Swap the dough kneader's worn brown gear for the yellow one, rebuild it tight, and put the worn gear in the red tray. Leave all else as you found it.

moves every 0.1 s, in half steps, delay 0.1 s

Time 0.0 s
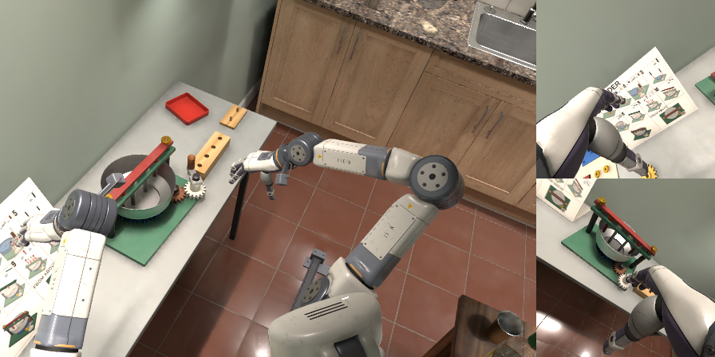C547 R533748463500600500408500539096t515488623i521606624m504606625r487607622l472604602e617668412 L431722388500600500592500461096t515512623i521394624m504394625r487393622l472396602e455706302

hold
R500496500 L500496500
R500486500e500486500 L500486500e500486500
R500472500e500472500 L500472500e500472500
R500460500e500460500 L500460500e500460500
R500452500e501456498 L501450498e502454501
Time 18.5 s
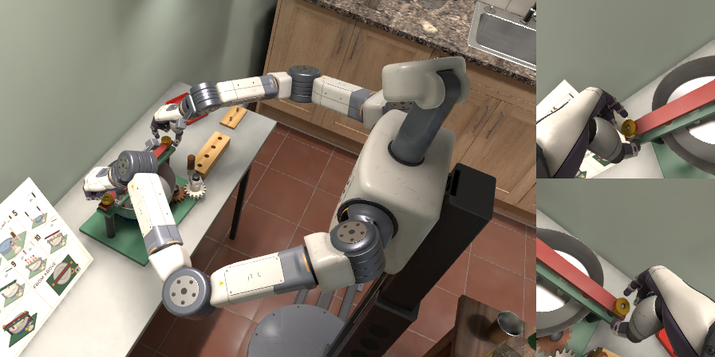C547 R469758511500600500407500536029t516516624i515577626m506544574r490541564l479539559e565716543 L439758450500600500593500464028t515483624i515423626m507457574r490460566l479461559e500723368

R529500488r500500502
R530500475e508498508
R517500464
R518500462i501495500
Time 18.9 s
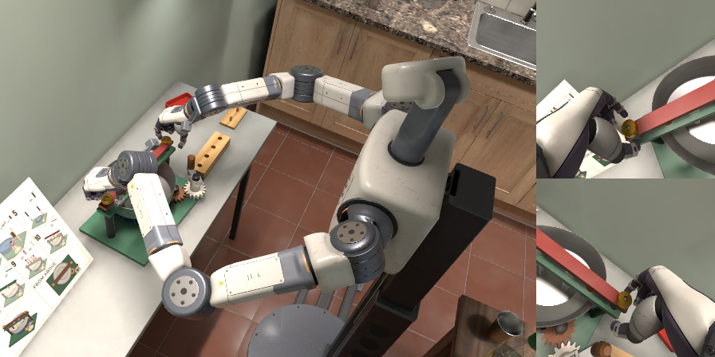C547 R473758508499600500407499537035t515515624i514586625m506544574r490541566l479539559e566716544 L439758450500600500593500464028t515483624i515424626m507457574r490460566l479461559e500723368

R531502467i501491500 Lt500502500i500498500
R541500491i501489499 L514500493i500497500
R543500516i500489499 L531498489t500502500
R530500543i500493499 L531498478
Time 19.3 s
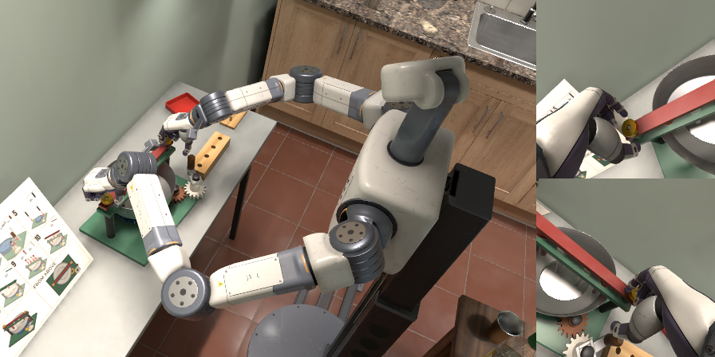C547 R478758503499600500407499536032t515514624i516578625m506544574r490541566l479539559e569717546 L440758449500600500593500464031t515485624i515421626m507457574r490460566l479461559e501724366

R509502556i499498500 L517500468
R482502549i499503501 L516502466i500505500
R463500528i499505501 L528502473i500508500
R460498497 L540502493i501509500
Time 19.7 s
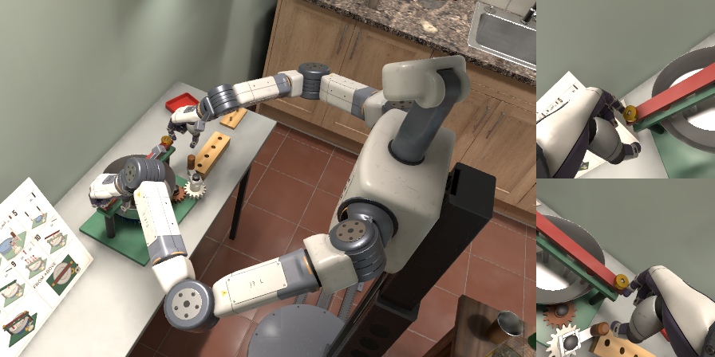C547 R479758513500600500407500536030t514515624i515576625m506544574r490541566l479539559e571716549 L444758443499600500593501464035t515485624i514415625m507457574r490460566l479461559e503725359

R469498474 L543500516i502510499
R484498459e471496477 L531498541i502508499
R496500453 L511500557
R511500457i503494500 L483502547i500498501
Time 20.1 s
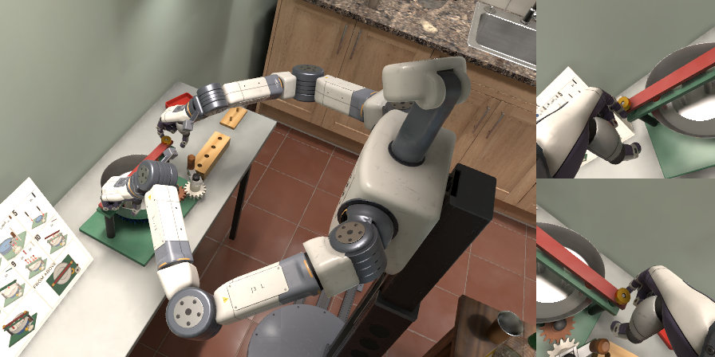C547 R473758508500600500407500537035t514515624i513586625m506544574r490541566l479539559e566716544 L451758447500600500593500464029t515486624i515426624m507457574r490460566l479461559e503726362

R531502467i503491500 L463500528i500496501
R543500490i502489499 L461498499i500496501
R544500514i500489499 L471496475i500497500
R531500541 L483496458i499497500
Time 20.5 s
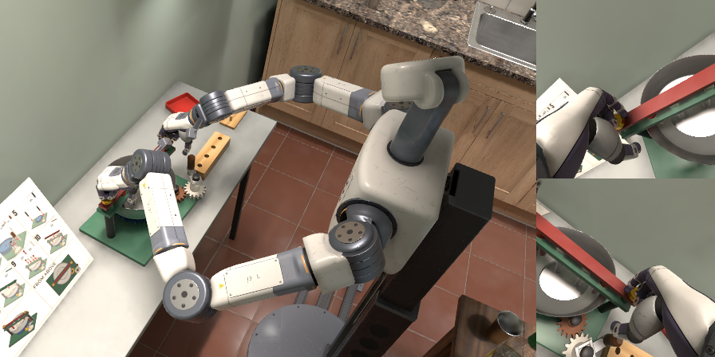C547 R479758504499600500407499536030t515514624i517576625m506544574r490541566l479539559e569717546 L445758451500600500593500463032t515485624i517420626m507457574r490460566l479461559e501725367

R510502554 L493500449i498499499
R484500545i498503501 L510500454i498505499
R463500526i499505501 L529502466i498508500
R462498497i499504500 L541500491i499509500
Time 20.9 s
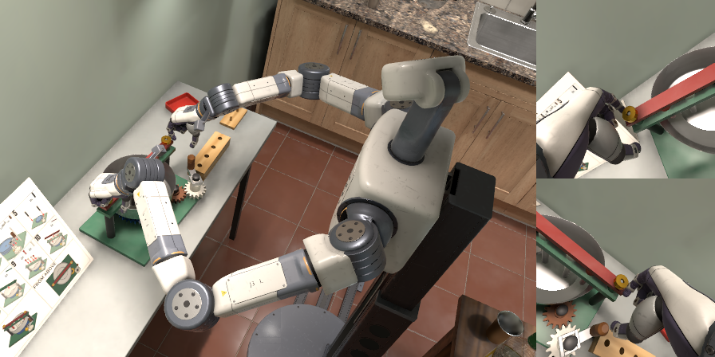C547 R479758512500600500407500536030t515514624i515576625m506544574r490541566l479539559e571716548 L444758443500600500593500464035t515486624i514415625m507457574r490460566l479461559e503725359

R471498475i500503500e467494476 L543500516i501509500
R483498458e471494477 L529500540i501505500
R493500449 L512502555i502503500
R512500455500498500500 L485502548i501498500
